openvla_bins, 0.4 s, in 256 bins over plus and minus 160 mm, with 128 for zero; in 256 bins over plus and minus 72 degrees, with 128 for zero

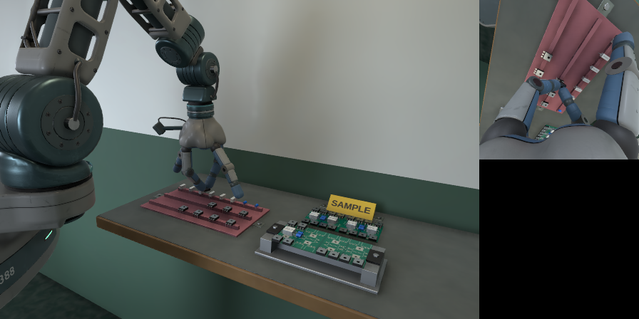R -82 55 787, 2 95 31, 72 -24 66, 2, tips 0 -10 157, 115 0 145, 0 11 157, -114 0 146. Base. Camera 341, 3 -96 -27

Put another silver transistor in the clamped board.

166 134 89 127 193 146 0 128 128 128 128 128 128 128 128 128 128 128 128 128 128 128
